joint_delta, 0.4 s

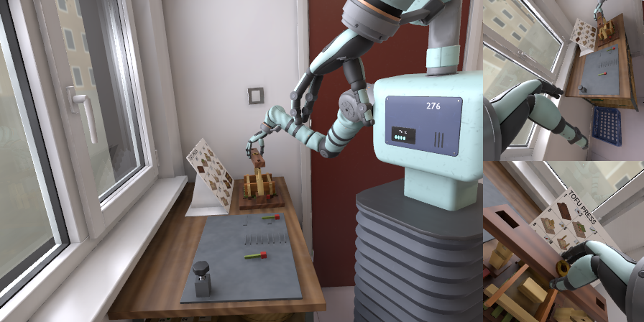R joints -16 42 73 90 92 -109 5, 154 -720 213, 1 0 -100, 91 -41 1, 39, tips 11 18 106, 20 69 108, 2 70 111. L joints 102 68 -68 91 147 -85 4, 479 138 495, 0 0 -100, -34 94 0, 81, tips 13 10 103, 18 -89 104, 3 -90 105. Torso joints 317. Base. Camera 772 461 557, -40 -88 -27, -90 43 -8

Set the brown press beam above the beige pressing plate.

R495508518463498508458485t501519496i500492500m500490499 L500500500500500500500500 B500500500
